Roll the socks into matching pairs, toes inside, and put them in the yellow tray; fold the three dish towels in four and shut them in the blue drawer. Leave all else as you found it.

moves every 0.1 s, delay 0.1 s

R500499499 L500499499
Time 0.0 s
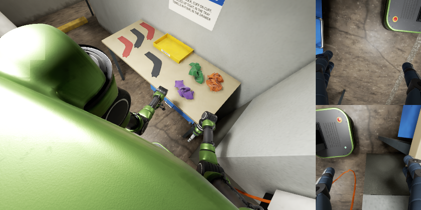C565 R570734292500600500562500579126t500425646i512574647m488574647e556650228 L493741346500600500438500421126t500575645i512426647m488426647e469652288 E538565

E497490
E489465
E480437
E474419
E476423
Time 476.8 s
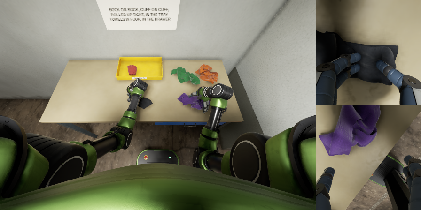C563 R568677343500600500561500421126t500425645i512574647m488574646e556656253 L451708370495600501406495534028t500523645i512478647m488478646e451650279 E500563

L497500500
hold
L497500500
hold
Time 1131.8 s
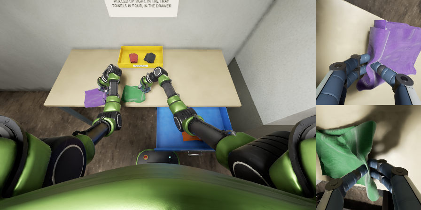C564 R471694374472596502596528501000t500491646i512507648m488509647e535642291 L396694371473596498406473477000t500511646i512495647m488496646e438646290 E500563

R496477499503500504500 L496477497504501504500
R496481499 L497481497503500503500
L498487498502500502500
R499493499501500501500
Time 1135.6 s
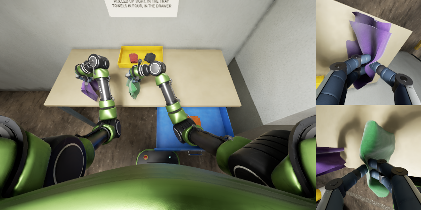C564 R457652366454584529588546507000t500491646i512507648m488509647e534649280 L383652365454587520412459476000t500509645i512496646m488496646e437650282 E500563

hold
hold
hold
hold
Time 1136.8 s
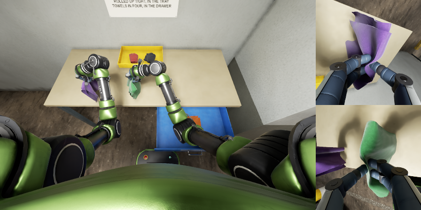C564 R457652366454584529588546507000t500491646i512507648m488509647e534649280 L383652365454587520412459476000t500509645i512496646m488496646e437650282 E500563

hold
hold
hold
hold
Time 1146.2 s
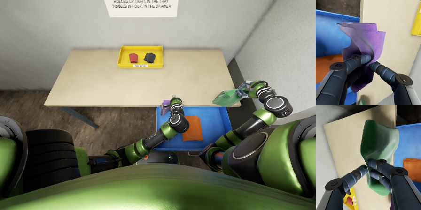C563 R620642347500582557500557418000t500492646i512507648m488509647e564653255 L521664334500585553500447585000t500509645i512496646m488496646e450654249 E500563

L499536503
L499534504498500500500
L499532505498500499500
L499531504498500499500
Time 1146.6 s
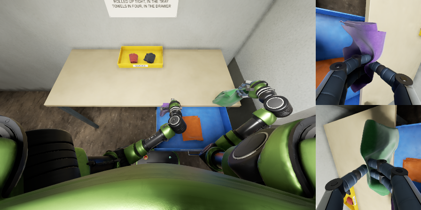C563 R620642347500582557500557418000t500492646i512507648m488509647e565653255 L521675335499586552500448586000t500509645i512496646m488496646e448654248 E500563

L499529502498500500500
L499528499498500500500
L499526494497500500500
L499525489
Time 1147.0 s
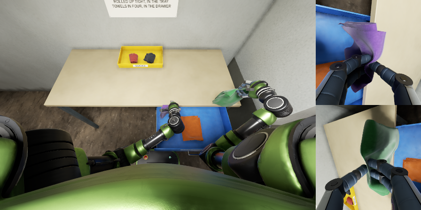C563 R620642347500582557500557418000t500492646i512507648m488509647e564653255 L521685337500587550500450587000t500509645i512496646m488496646e448654248 E500563

L499523484497500500500
L499522481497501500500
L499521481497500500500
L499521481497500500500
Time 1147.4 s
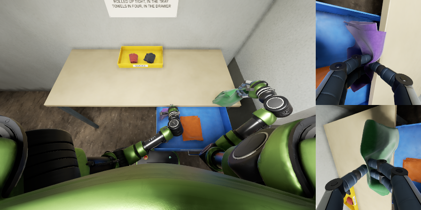C563 R620642347500582557500557418000t500492646i512507648m488509647e564653255 L521693333500588547500453588000t500509645i512496646m488496646e446655247 E500563

L499520480497500500500
L499520479497500500500
L499519479496500500500
L499519479
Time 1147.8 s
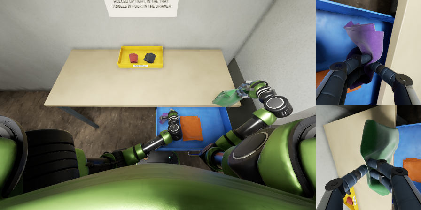C563 R620642347500582557500557418000t500492646i512507648m488509647e565653255 L521699327500590544500456590000t500509645i512496646m488496646e444655246 E500563

L499519479496500499500
L499519480496500499500
L499520480495500500500
L499520480495500500500
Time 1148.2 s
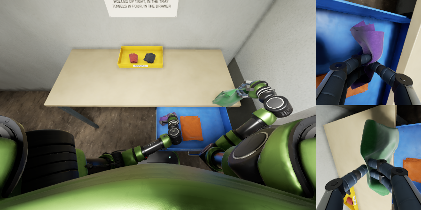C563 R620642347500582557500557418000t500492646i512507648m488509647e565653255 L521705321500591541500459591000t500509645i512496646m488496646e443655245 E500563

L499521480495500500500
L499520480495500500500
L499520481496500500500
L499518482496500500500
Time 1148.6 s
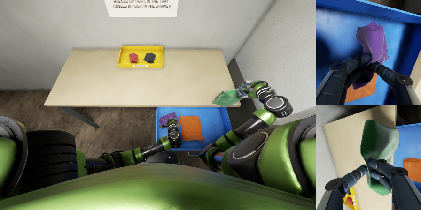C563 R620642347500582557500557418000t500492646i512507648m488509647e565653255 L521712315500593536500464593000t500509645i512496646m488496646e442655245 E500563

L500515485496500500500
L499512488
hold
hold
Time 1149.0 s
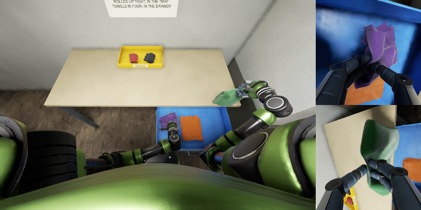C563 R620642347500582557500557418000t500492646i512507648m488509647e565653255 L521717310499595532500468595000t500509645i512496646m488496646e442655245 E500563

L499501498
hold
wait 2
L501501496499500500500
L502503493498498499500
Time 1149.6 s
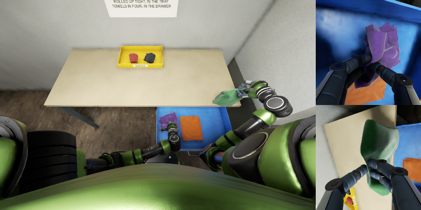C563 R620642347500582557500557418000t500492646i512507648m488509647e565653255 L521718309499595532500468595000t500509645i512496646m488496646e441655245 E500563

L504506489497497499500
L505509487496495499500
L506511485496495500500
L507512484495494500500
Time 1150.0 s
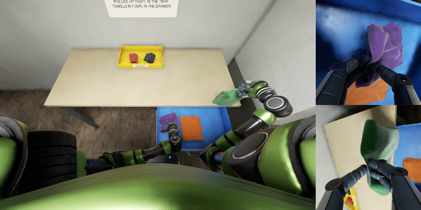C563 R620642347500582557500557418000t500492646i512507648m488509647e565653255 L522720306499596529497471596000t500509645i512496646m488496646e443655245 E500563

L507513483495494500500
L507512483494493499500
L506513484494493499500
L506512485494494499500
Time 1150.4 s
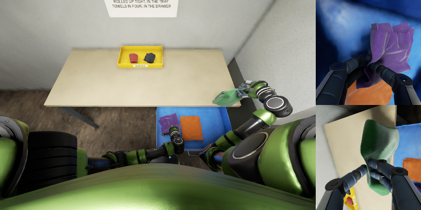C563 R620642347500582557500557418000t500492646i512507648m488509647e564653255 L524724301498597524491476597000t500509645i512496646m488496646e446655246 E500563

L506512486494494499500
L505512487494495500500
L506511488494495499500
L505510490495495499500
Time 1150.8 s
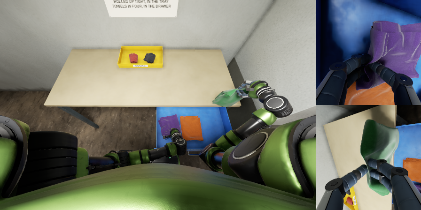C563 R620642347500582557500557418000t500492646i512507648m488509647e564653255 L526728297497598518484482597000t500509645i512496646m488496646e450654247 E500563

L504509491496495499500
L503507493497496499500
hold
hold
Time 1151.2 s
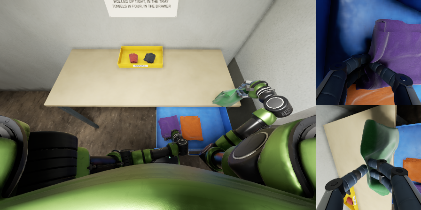C563 R620642347500582557500557418000t500492646i512507648m488509647e564653255 L527731294497599513479487597000t500509645i512496646m488496646e453654248 E500563

hold
L499500499
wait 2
Lt500481490i500514493m500514493
L499499500t500497497i500498498m500498498
L499499501t500515500i500482500m500482500
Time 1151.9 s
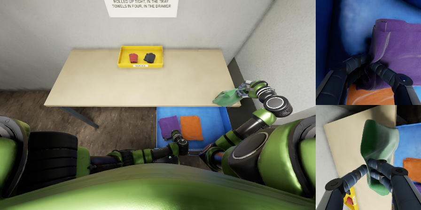C563 R620642347500582557500557418000t500492646i512507648m488509647e564653255 L528732294498599512478488597000t500509645i512496646m488496646e453654248 E500563

Lt500521501i500479501m500476501
L499499501t500523502i500476501m500477501
Lt500512501i500485501
Lt500504500i500493500m500494500
